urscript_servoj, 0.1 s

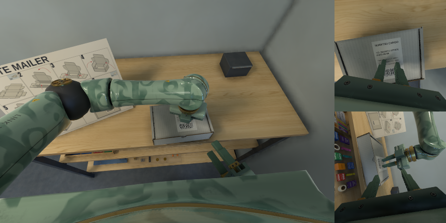R joints -58 22 -13 138 18 11 -113, 232 -158 964, 92 37 -15, 15 2 99, 60. L joints 69 -2 -92 90 87 -103 106, 381 -100 908, 17 -6 -98, -34 -94 0, 24. Torso joints 386. Base. Camera 117 -6 1407, 51 -4 -86, -8 -100 0
servoj([-1.0204, 0.3837, -0.2274, 2.4048, 0.3141, 0.1970, -1.9705]) # right
rq_move(116) # right
servoj([1.2110, -0.0336, -1.6096, 1.5653, 1.5136, -1.8022, 1.8422]) # left
rq_move(199) # left
set_torso([0.386])
set_base([0.000, 0.000, 0.0000])

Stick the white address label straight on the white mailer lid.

servoj([1.2062, -0.0365, -1.6334, 1.6226, 1.5165, -1.8221, 1.9149]) # left
set_base([0.000, 0.000, 0.0002])
